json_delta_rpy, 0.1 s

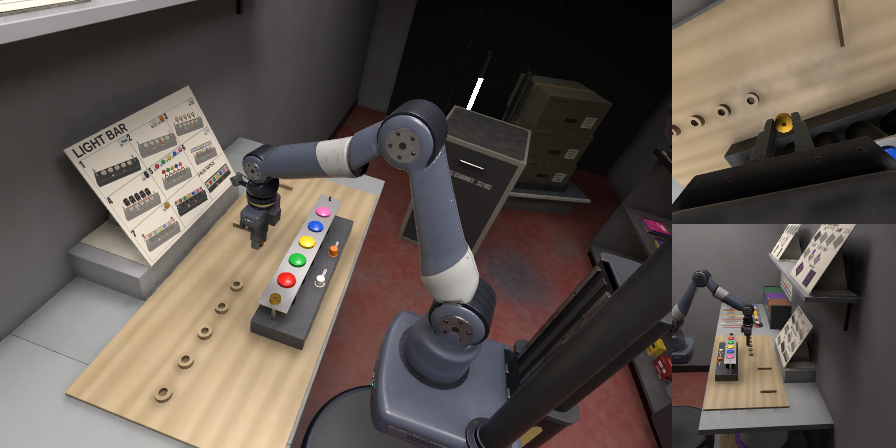R 543 -96 132, 0 0 -100, -7 -100 0, 24. Base. Camera 266 551 795, 11 -77 -63, -94 -28 17

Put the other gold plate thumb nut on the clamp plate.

{"arm": {"position": {"x": -9.5, "y": -18.8, "z": 3.5}, "rotation": {"roll": 0.0, "pitch": 0.1, "yaw": 4.1}, "grip": 0.00}}
